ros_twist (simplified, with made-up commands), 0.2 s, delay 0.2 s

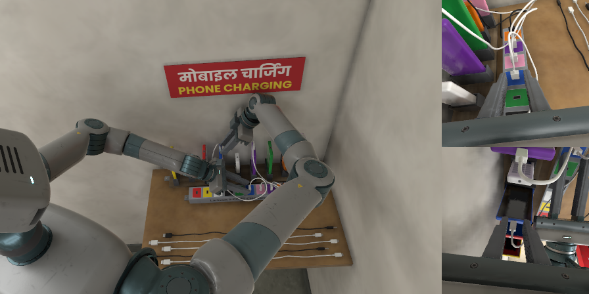R 700 -47 1041, -15 49 -86, -93 -37 -6, 28. L 641 -155 913, 35 -66 -66, -90 -44 -4, 32. Base. Camera -13 -384 1962, 59 29 -76, 38 -92 -6

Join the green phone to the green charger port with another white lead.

right_twist: {linear: {x: -0.093, y: -0.110, z: 0.052}, angular: {x: -0.60, y: -0.24, z: -0.05}}
right_gripper: {position: 0.028}
left_twist: {linear: {x: -0.082, y: 0.067, z: 0.105}, angular: {x: 0.54, y: 0.24, z: 0.01}}
left_gripper: {position: 0.032}
cmd_vel: {linear: {x: 0.000, y: 0.000}, angular: {z: 0.00}}
